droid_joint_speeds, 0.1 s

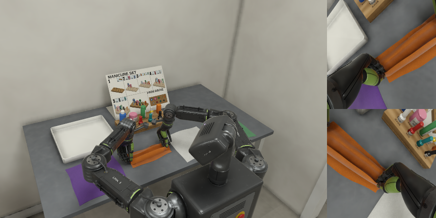R joints 95 27 -96 73 89 -81 40, 551 -132 29, -46 -5 -88, 88 10 -47, 0, tips 15 42 125, 24 51 126, 3 50 125, -13 47 122, -28 49 110. L joints 92 24 -89 78 82 -86 54, 537 91 29, -44 0 -90, -90 -1 44, 0, tips 15 -44 122, 21 -56 125, 4 -52 123, -12 -50 122, -28 -53 109. Torso joints 275. Base. Camera -419 518 967, 72 -46 -51, -52 -86 5

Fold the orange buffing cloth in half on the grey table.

[0.01, 0.09, 0.01, 0.20, -0.02, -0.01, 0.11, 1.00, 0.000, 0.000, 0.000, 0.000, 0.000, 0.000, 0.000, 0.000, 0.000, 0.000, 0.000, 0.000, 0.000, 0.000, 0.000, -0.01, 0.07, 0.01, 0.20, -0.02, -0.02, 0.13, 1.00, 0.000, 0.000, 0.000, 0.000, 0.000, 0.000, 0.000, 0.000, 0.000, 0.000, 0.000, 0.000, 0.000, 0.000, 0.000, 0.000, 0.000, 0.000, 0.00]
